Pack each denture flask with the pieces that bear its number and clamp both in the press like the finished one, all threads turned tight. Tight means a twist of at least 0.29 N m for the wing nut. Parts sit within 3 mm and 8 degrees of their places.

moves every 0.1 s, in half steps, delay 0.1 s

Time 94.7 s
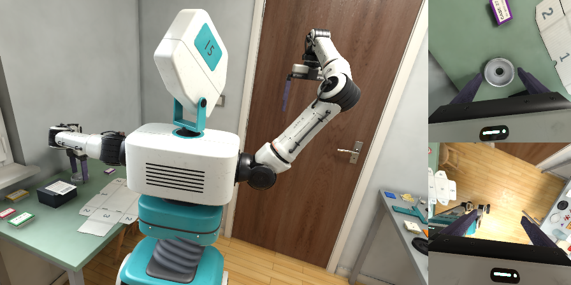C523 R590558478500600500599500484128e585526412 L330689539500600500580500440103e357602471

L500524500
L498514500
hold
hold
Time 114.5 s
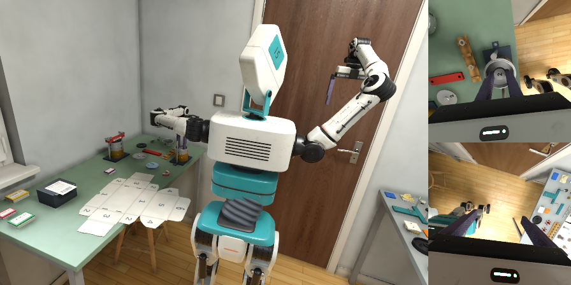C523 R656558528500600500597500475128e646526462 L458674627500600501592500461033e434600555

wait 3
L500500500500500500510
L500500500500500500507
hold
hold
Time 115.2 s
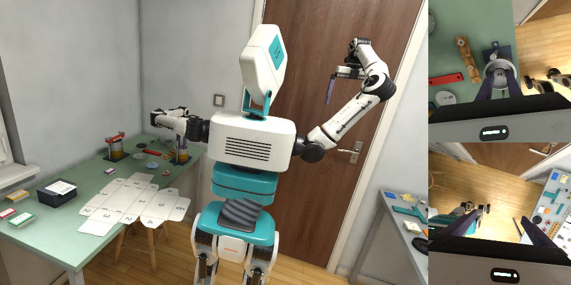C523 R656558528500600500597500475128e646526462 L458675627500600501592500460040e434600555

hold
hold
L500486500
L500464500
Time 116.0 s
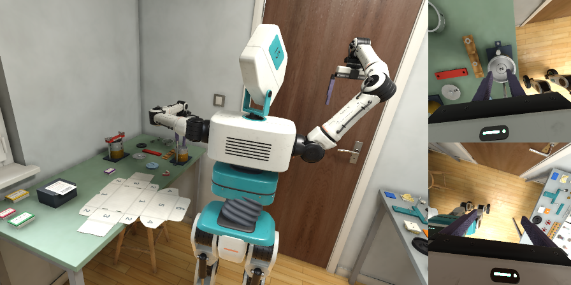C523 R656558528500600500597500475128e646526462 L453662626500600501594500466040e431596552

L413518473500480500500e464494462
L414538467500480500500
L422548462500482500500
L427558457500482500500
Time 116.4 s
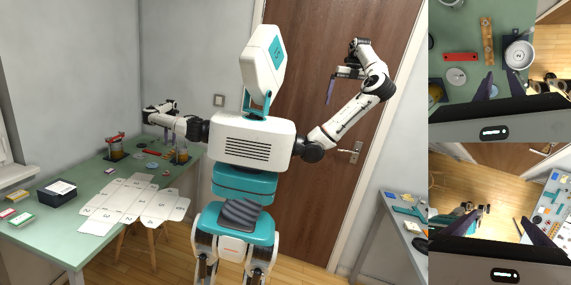C523 R656558528500600500597500475128e645526462 L435667619500600500598500480040e424596543

L435560450500480500500
L442560444500480500500
L453554436500482502500
L469546433500484500500
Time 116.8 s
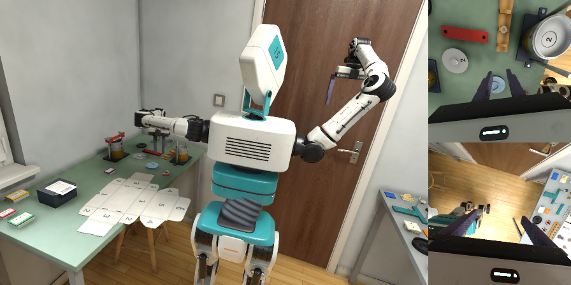C523 R656558528500600500597500475128e645526462 L421680608500600500600500495040e417597532

L481532438498486500500
L493518448498490500500
L503508468500494500500
L503502486
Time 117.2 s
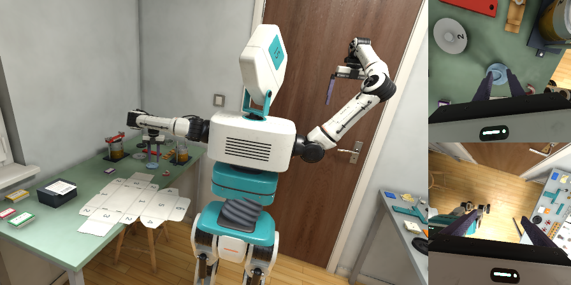C523 R656558528500600500597500475128e645526462 L418686595500600500600500504040e413594524

hold
hold
hold
hold
hold
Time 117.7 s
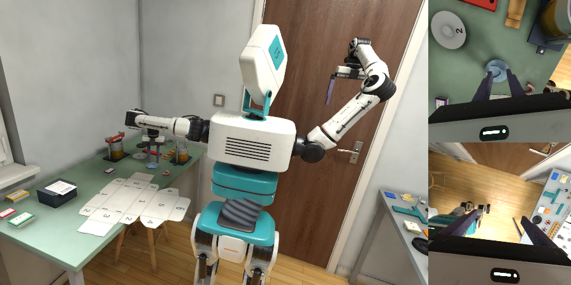C523 R656558528500600500597500475128e645526462 L418686594500600500600500505040e413594523

hold
L500500502
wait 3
L500512500500504500490
L498524502500508500500
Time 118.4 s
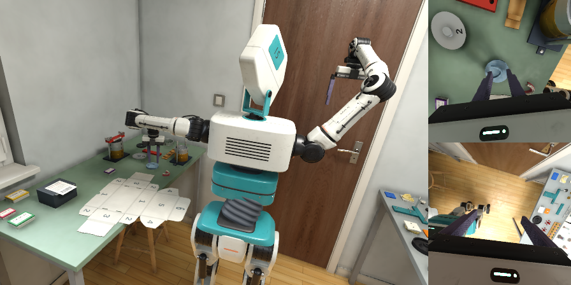C523 R656558528500600500597500475128e645526462 L418686595500600500600500504040e413594524

L498526502500508500500
L500520500
hold
hold
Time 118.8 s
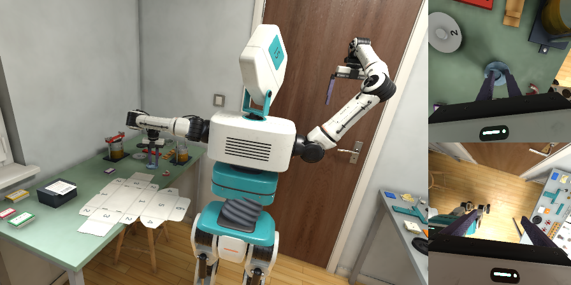C523 R656558528500600500597500475128e645526462 L418691595500600500600500500030e414595525

L500500500
hold
L500500500500500500485
hold
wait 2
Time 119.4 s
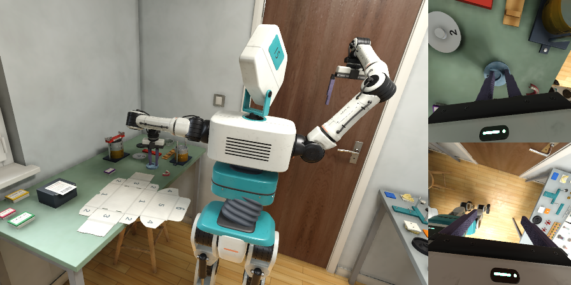C523 R656558528500600500597500475128e645526462 L418691595500600500600500500019e414595525

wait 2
L500498500
L500482500500500500506
L502460502
L509440509500508500500
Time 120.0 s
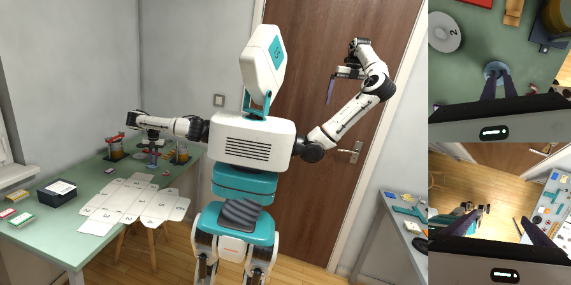C523 R656558528500600500597500475128e645526462 L418689595500600500600500500019e414594524

L520428520500516500500
L536430537500518500500
L550438551498520500500
L555446563498522500500
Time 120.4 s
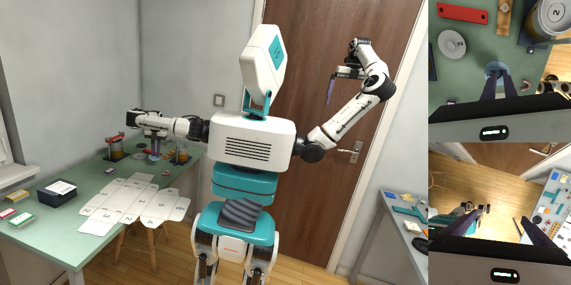C523 R656558528500600500597500475128e645526462 L424674601500600500599500489018e415595529

L553454569500522500500e533504567
L556462573502522500500
L558468574502522500500
L564476572500518500500
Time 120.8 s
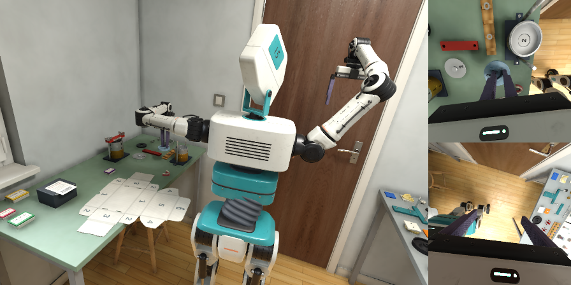C523 R656558528500600500597500475128e646526462 L436664616500600500596500472018e424596544

L569484565500514500500
L571498545
L571508523
L559512506
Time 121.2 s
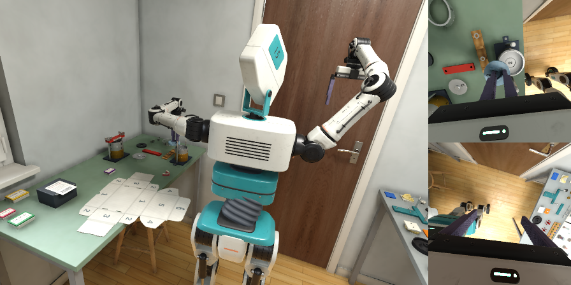C523 R656558528500600500597500475128e646526462 L451662628500600499593500464018e435597556

L542512496502500500500
L519508494
hold
hold
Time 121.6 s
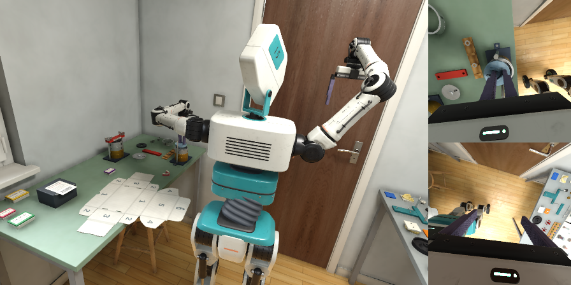C523 R656558528500600500597500475128e646526462 L459664628500600500593500464018e435598556

hold
hold
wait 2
L507508493
L513516487
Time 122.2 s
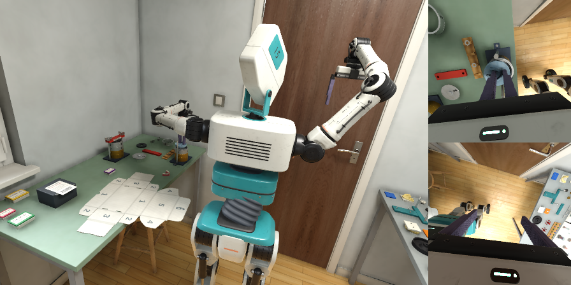C523 R656558528500600500597500475128e646526462 L459665627500600500593500464018e435599556

L507520489
L502522496e500502502
L500524500e502502504
L500520502e502504502
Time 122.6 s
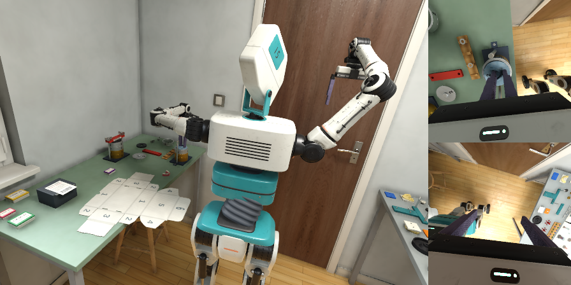C523 R656558528500600500597500475128e646526462 L460670626500600500593500464018e434599555

L502512500
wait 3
L500500500500500500510
L500500500500500500508
hold
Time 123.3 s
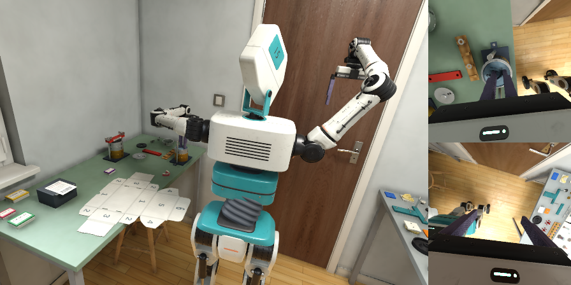C523 R656558528500600500597500475128e646526462 L460671626500600500593500464018e435600555

hold
hold
hold
L502488496500506500500
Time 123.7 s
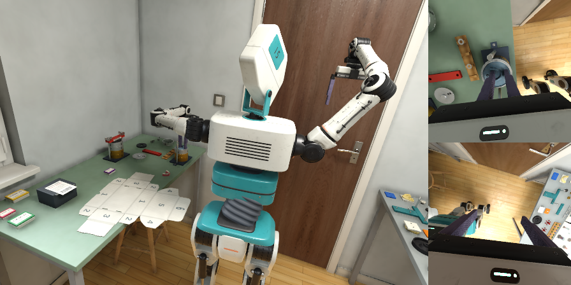C523 R656558528500600500597500475128e646526462 L460671626500600500593500464026e435600555

L507466487500514500500
L515458466500528500500
L527472435500546500500
L533494412498556500500
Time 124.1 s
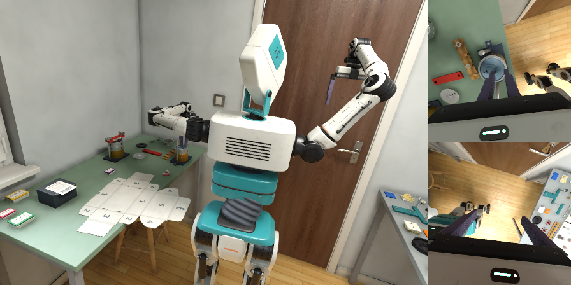C523 R656558528500600500597500475128e646526462 L464665618500600501583501445026e430598550

L528514401498558500500
L520530399498560498500
L510538400498562498500
L494542402498560498500
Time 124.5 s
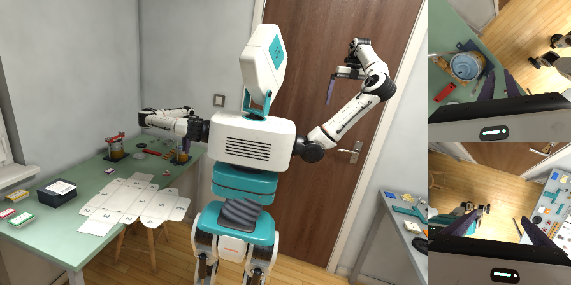C523 R656558528500600500597500475128e646526462 L468671594500600501545501411026e421597538

L478546408498560500500
L457548418498560500500
L437544432498560498500
L423536452500558498500
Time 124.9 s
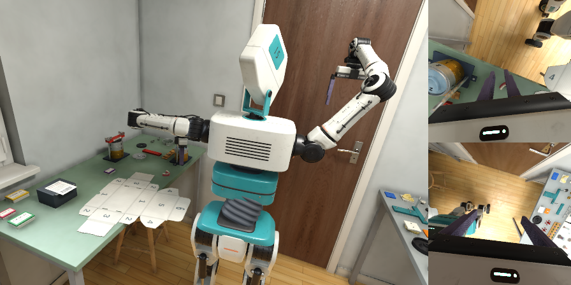C523 R656558528500600500597500475128e646526462 L459680578500600500507500400026e413593523

L414526469500554500500
L422514486500546500500
L441506496498536500500
L464502502498522500500e495500486
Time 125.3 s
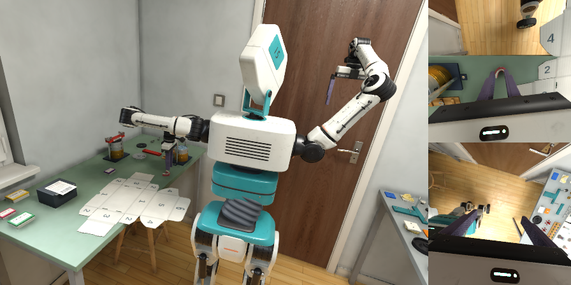C523 R656558528500600500597500475128e646526462 L442684574500600500470500405026e410588513

L484500502
hold
hold
hold
hold
